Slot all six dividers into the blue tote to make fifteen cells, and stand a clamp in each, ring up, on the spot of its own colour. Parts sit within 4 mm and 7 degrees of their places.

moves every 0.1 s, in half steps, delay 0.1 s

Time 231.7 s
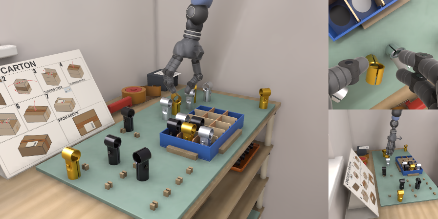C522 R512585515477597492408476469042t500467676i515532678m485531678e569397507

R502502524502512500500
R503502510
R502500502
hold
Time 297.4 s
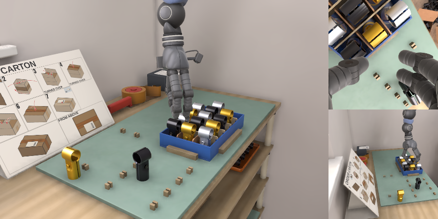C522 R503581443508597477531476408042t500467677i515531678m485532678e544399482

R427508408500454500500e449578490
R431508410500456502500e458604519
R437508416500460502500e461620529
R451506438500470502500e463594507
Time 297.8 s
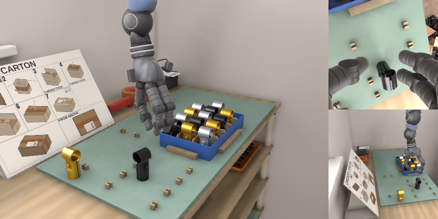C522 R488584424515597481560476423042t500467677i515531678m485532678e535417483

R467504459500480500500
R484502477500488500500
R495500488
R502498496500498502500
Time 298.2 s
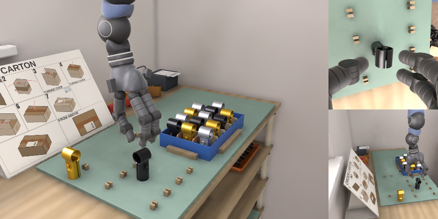C522 R481585416518597483569475432042t500467677i515531678m485532678e531424481

hold
hold
hold
hold
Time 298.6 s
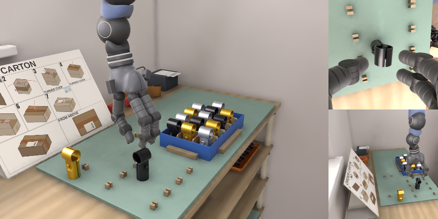C522 R481585416517597483570476433042t500467677i515531678m485532678e531424480

hold
hold
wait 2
R510516497t500502500i500498500m500499500
R513536493t500505499i500496499m500497500
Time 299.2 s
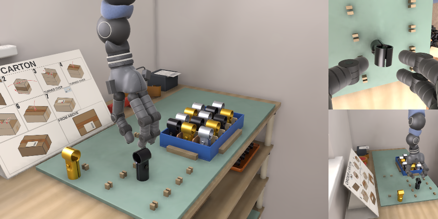C522 R481586415517597483570476433042t500467677i515531678m485531678e530425480

R512542495t500502500i500498500m500499500
R508532495t500504499i500496499m500496499
R508518497t500504500i500495500m500496500
R506506499
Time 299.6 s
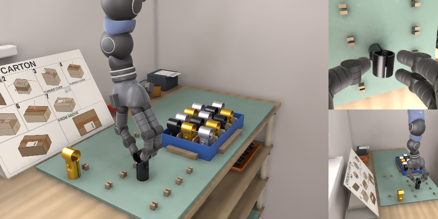C522 R483594414518597483570476433033t500472676i515527678m485528677e529431481

Rt500503501i500496501m500497501
R504498500t500498500i500501500m500496500
Rt500501500i500498500m500499500
Rt500507498i500494498m500496499
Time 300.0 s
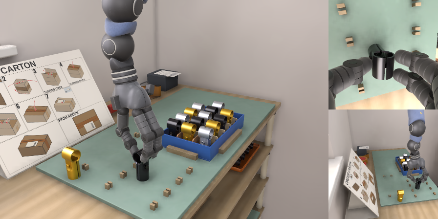C522 R483595414517597483570476433031t500472677i515526678m485526678e528432481

Rt500513496i500490497m500493498
Rt500514496i500490497m500491497
R504492500i500489497m500490497
R506470500502502502500t500513496
R508444505500504502500e512456497
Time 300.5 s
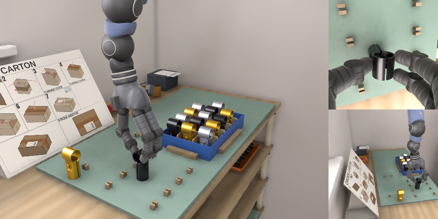C522 R483594414517597483570476433028t500475676i515525678m485525678e529430481

R515416517500508500500e522410482
R523402532500514500500e531376466
R534404551500522500500e540362457
R544416570500530500500e544368451
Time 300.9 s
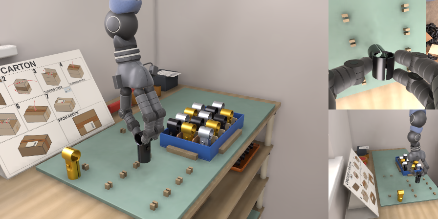C522 R486578419515597482564477427028t500475676i515525678m485525678e537404476

R551436585500538498500e546390458
R556452593498542498500e551424494
R560468599498544500500e557456537
R564476604500544500500e559472559
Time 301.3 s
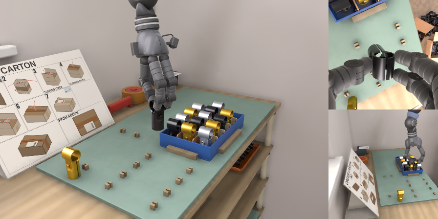C522 R496566436510597478541476412028t500475676i515525678m485525678e549385474

R565486606500546500500e555482559
R566492604500546500500e552488554
R568498602500546498500e548494550
R566502604500548498500e544498548
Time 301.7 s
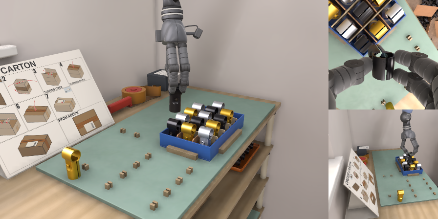C522 R509564459502597476510476404028t500475676i515525678m485525678e562379485

R566506604502548500500
R566510604502546500500
R566514604502546500500e522510530
R564520604500546500500e512516527
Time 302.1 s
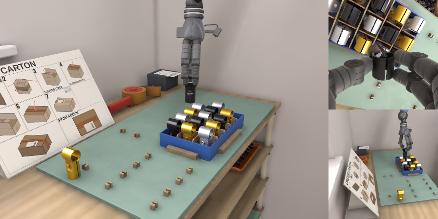C522 R522566480494597476477475406028t500475676i515525678m485525678e571379494

R560528595500542500500
R553540583502538500500
R539544559502528500500
R523540534502516498500
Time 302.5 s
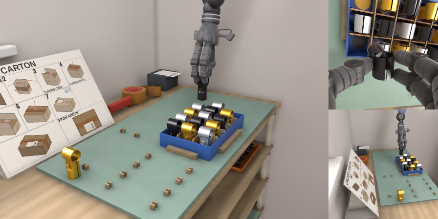C522 R533574500487597479450475417028t500475676i515525678m485525678e574384502

R511526513
R504514502502502500500
hold
hold
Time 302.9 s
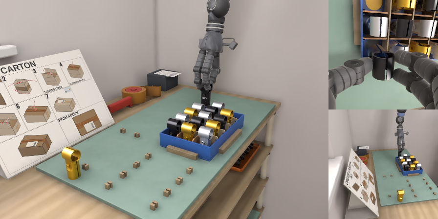C522 R535579503486597480446476420028t500475676i515525678m485525678e572388503

R502496498
hold
hold
hold
hold
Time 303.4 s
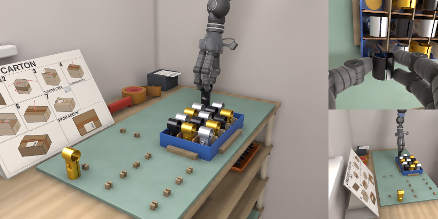C522 R535579503486597480446476419028t500475676i515525678m485525678e572388503

R500496498
hold
hold
R500516498498500500500
R498536496
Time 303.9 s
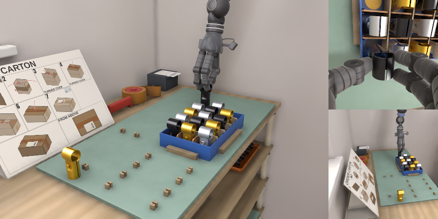C522 R535579503486597480446476419028t500475676i515525678m485525678e572389504

R498552498498500502500
R500554498498502502500
R502544498
R502528498
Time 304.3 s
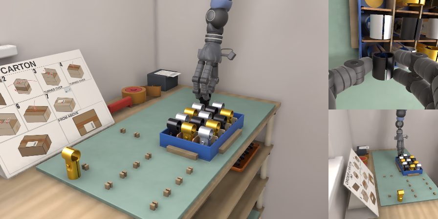C522 R534591502486597478445474420028t500475676i515525678m485525678e567399508

R504512498
R502504498t500510497i500491498m500492498
R502500498t500503499i500497499m500497499
R502500500t500499500i500501500m500501500
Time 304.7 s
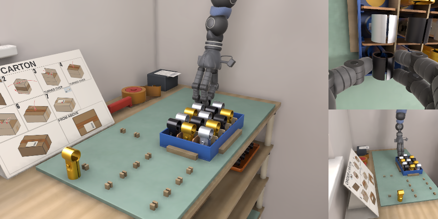C522 R534594502486597478445474420028t500474676i515525678m485525678e566401508

R502498500t500498500i500502500m500502500
Rt500498500i500503500m500503500
hold
hold
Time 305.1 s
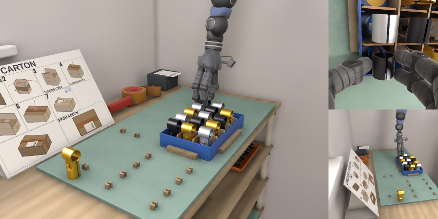C522 R534594503486597478445474420033t500472677i515527678m485528678e566401508

hold
R497474494
R489450487t500497500i500504500m500503500
R470436471t500496500
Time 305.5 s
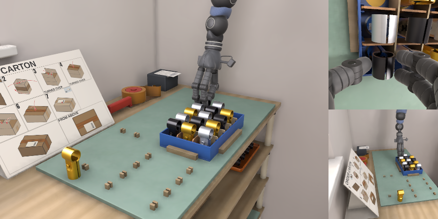C522 R534591502486597479445474420035t500471677i515528678m485528678e568397507

R452438452
R433450438
R420464427500498500500
R412476422
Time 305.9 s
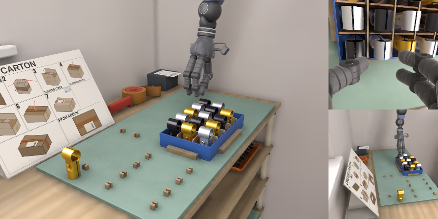C522 R523580492486597479445474420042t500467677i515532678m485531678e569390503

R410486420e463518483
R412492418500500500500e457528484
R415496417
R412500418
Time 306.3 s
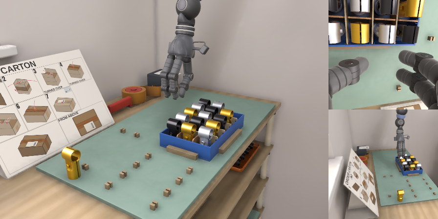C522 R503577475486597479446475420042t500467677i515532678m485531678e562394500

R412502420
R414504421502498500500
R414506421
R414508421e449566490
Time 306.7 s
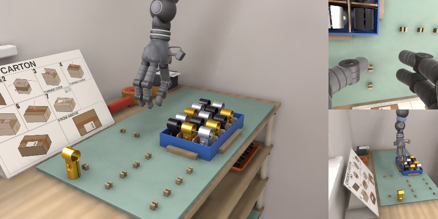C522 R485579458487597480446476419042t500467677i515532678m485531678e553404498

R414508421e449570488
R414506421e449576488
R414506421e449584488
R414508421
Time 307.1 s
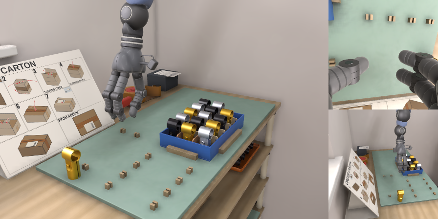C522 R465581441487597480447476419042t500467677i515532678m485531678e543418495

R418510423
R427508432500498502500
R439506441e465598489
R448504450e471600492
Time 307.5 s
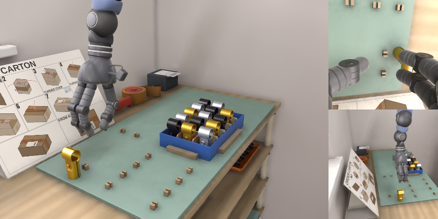C522 R448583426488597479447476419042t500467677i515532678m485531678e535437493

R461504461e482604502
R474502476e491600509
R487500489e492562499
R496498496e493528493
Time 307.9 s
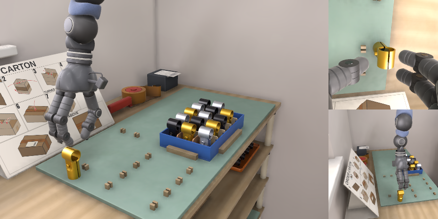C522 R440585419487597479447476419042t500467677i515532678m485531678e532452493

hold
hold
hold
hold
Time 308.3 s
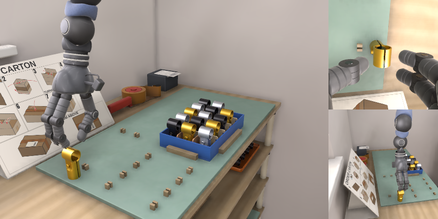C522 R439585418487597480447476419042t500467677i515532678m485531678e532453493

R504508500t500502500i500498500m500499500
R502520498t500505499i500496499m500497499
R502526498t500501500i500499500m500499500e484504477
R500524496e481484468
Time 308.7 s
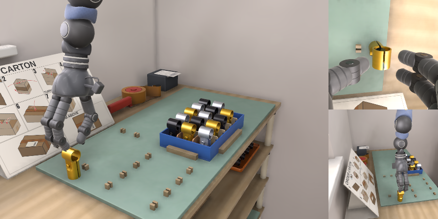C522 R439589417487597479447476418037t500470676i515530678m485530678e531455491

R502524494t500501500i500499500m500499500
R504520496t500505500i500495500m500496500
R504508498
Rt500501500i500495500m500496500
